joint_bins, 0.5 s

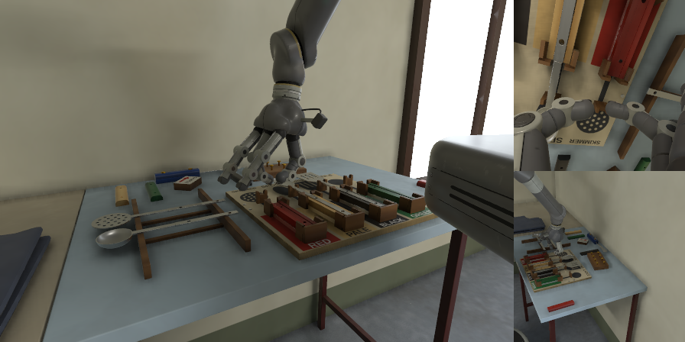R joints -27 29 9 114 0 46 -116, 429 320 63, -14 15 -98, -63 75 21, 14, tips 0 -19 157, 30 114 166, 0 18 161, -30 112 166. Torso joints 718. Camera -166 371 248, 97 -2 -26, -3 -100 -2

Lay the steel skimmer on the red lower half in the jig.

90 154 141 79 73 163 79 23 128 128 128 128 132 125 128 127 128 128 133 124 127
